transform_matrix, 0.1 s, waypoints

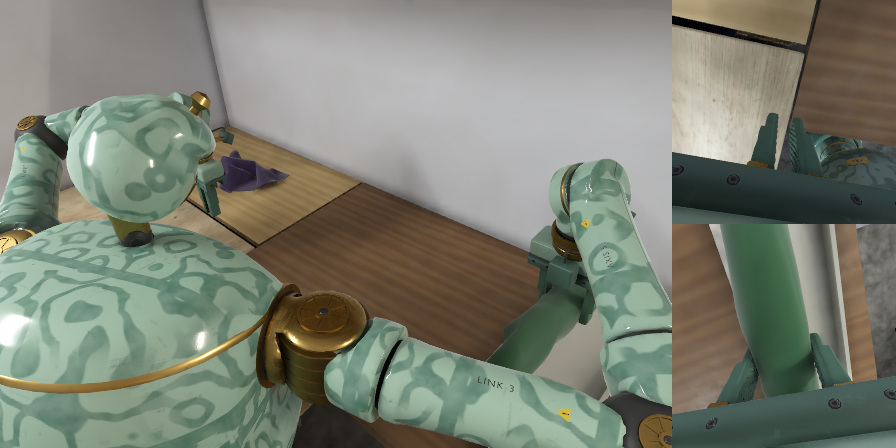R 347 -540 129, 5 -11 -99, -51 -86 7, 52. L 433 150 141, 0 0 -100, -46 -89 0, 14. Base. Camera -180 -376 631, 75 29 -59, 32 -94 -6
right matrix: 0.859 -0.510 0.045 0.347 -0.503 -0.857 -0.110 -0.540 0.095 0.072 -0.993 0.129; gripper: 0.052
left matrix: 0.889 -0.458 -0.002 0.433 -0.458 -0.889 -0.002 0.150 -0.001 0.003 -1.000 0.141; gripper: 0.014
base: 0.000 0.000 0.000

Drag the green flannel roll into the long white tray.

right matrix: 0.856 -0.517 0.031 0.350 -0.507 -0.849 -0.147 -0.581 0.102 0.110 -0.989 0.119; gripper: 0.042
left matrix: 0.892 -0.452 0.005 0.432 -0.452 -0.892 0.005 0.150 0.003 -0.007 -1.000 0.141
